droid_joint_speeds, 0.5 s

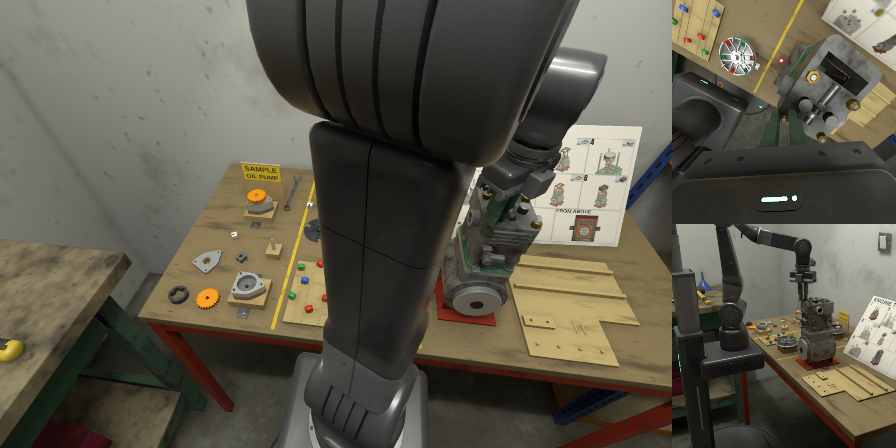R joints 24 6 97 0 76 118, 340 -199 1131, 0 0 -100, 61 -79 0, 13. Torso joints 474. Base. Head 9 46. Camera -90 11 1517, 69 11 -72, 15 -99 0

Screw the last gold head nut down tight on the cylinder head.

[0.00, 0.00, 0.00, 0.00, 0.00, 0.00, 0.75, 0.000, 0.000, 0.000, 0.000, 0.00, 0.00]
